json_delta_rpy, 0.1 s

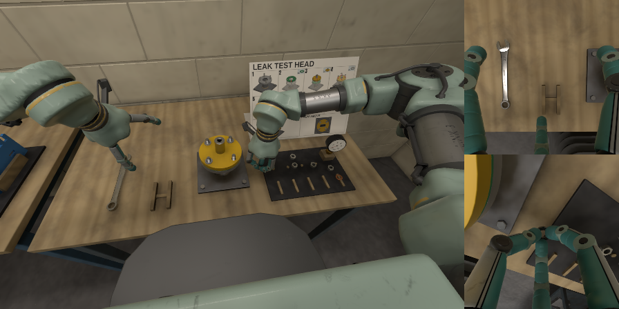R 439 -156 879, 1 0 -100, -2 -100 0, 8, tips 0 -9 147, 12 7 148, -11 6 148. L 478 215 1030, 48 0 -88, 43 -87 23, 142, tips 0 82 147, 71 -41 147, -71 -41 147. Base. Head -8 52. Camera 101 -11 1391, 61 -9 -79, -14 -99 0

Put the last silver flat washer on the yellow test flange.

{"right": {"position": {"x": -0.1, "y": 6.8, "z": 18.6}, "rotation": {"roll": 0.0, "pitch": 0.0, "yaw": 0.3}, "grip": 0.00}}
